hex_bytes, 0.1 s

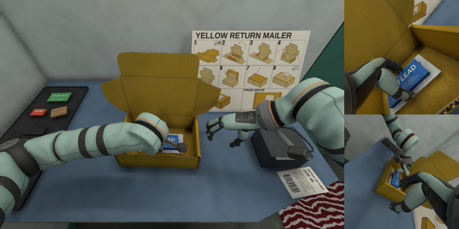R 130 356 231, -14 99 4, -93 -14 34, 45, tips 12 11 104, 17 68 106, 4 68 105. L -36 456 295, 0 100 0, -5 0 -100, 58, tips 12 -4 105, 18 -74 105, 3 -75 105. Base. Head 0 35. Camera 1285, 0 74 67, 100 0 0

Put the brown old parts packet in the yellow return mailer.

80080080080080080072580080080080080080080080080080680B7BB800800800440800800800800800800800800800800800800800800
